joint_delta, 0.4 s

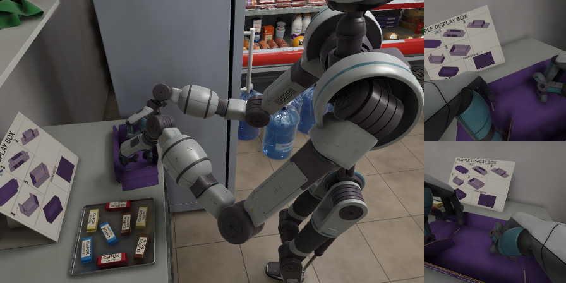R joints 37 14 -7 78 53 -68 -14, 778 -151 16, -6 45 -89, 92 36 12, 0, tips 51 99 104, 30 67 154, 8 43 95. L joints 41 12 -40 94 1 -83 68, 737 -15 39, 9 -22 -97, -92 -40 1, 53, tips 21 -7 153, 21 -108 155, 8 -54 93. Torso joints 556. Base. Camera 276 881 948, 12 -75 -65, -99 -15 -1

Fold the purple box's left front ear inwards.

R503498494488492502498500t497501499i498512503m500500500 L523495480502509492512499t501499499i500500500m500500499 T498 B500500500
